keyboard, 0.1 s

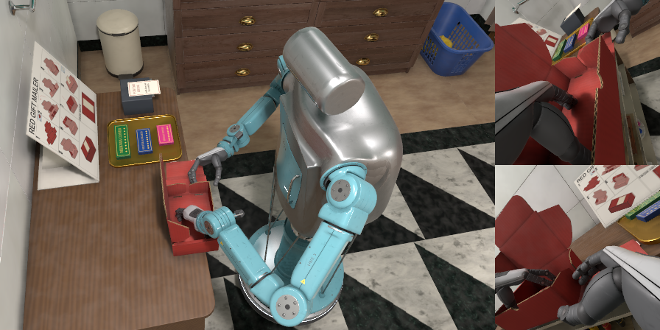R -38 1198 863, 0 16 -99, -100 3 0, 50, tips 15 14 124, 21 79 126, 4 79 125. L -60 1220 698, -3 100 2, 72 3 -69, 96, tips 15 12 123, 22 -106 124, 4 -107 125. Base. Camera 1234, 7 78 62, 100 -8 0

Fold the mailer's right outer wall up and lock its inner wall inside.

R> d11 w15 k1 q1 j1 L> x8
